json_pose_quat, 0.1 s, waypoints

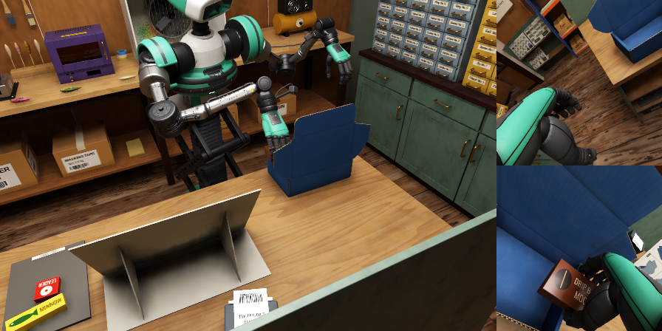R 548 -46 930, -5 0 -100, 95 -30 -5, 53, tips 15 11 124, 21 79 125, 4 79 125, -13 79 122, -27 83 109. L 383 423 1001, 0 1 -100, -99 14 0, 68, tips 15 -5 124, 21 -88 126, 4 -88 125, -13 -89 122, -26 -87 110. Base. Camera 1284 -713 1584, -66 48 -58, 62 78 -6
{"right": {"position": [0.548, -0.046, 0.930], "rotation": [0.014, -0.806, -0.592, 0.021], "gripper": 0.053, "thumb": [0.015, 0.011, 0.124], "index": [0.021, 0.079, 0.125], "middle": [0.004, 0.079, 0.125], "ring": [-0.013, 0.079, 0.122], "little": [-0.027, 0.083, 0.109]}, "left": {"position": [0.383, 0.423, 1.001], "rotation": [0.002, -0.655, 0.755, 0.001], "gripper": 0.068, "thumb": [0.015, -0.005, 0.124], "index": [0.021, -0.088, 0.126], "middle": [0.004, -0.088, 0.125], "ring": [-0.013, -0.089, 0.122], "little": [-0.026, -0.087, 0.110]}, "base": [0.000, 0.000, 0.000]}

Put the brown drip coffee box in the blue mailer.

{"right": {"position": [0.584, 0.015, 0.910], "rotation": [-0.004, -0.796, -0.605, 0.012], "gripper": 0.039, "thumb": [0.016, 0.027, 0.122], "index": [0.021, 0.071, 0.124], "middle": [0.004, 0.075, 0.124], "ring": [-0.012, 0.076, 0.122]}, "left": {"position": [0.383, 0.422, 1.001], "gripper": 0.067, "little": [-0.027, -0.091, 0.108]}, "base": [0.000, 0.000, 0.001]}
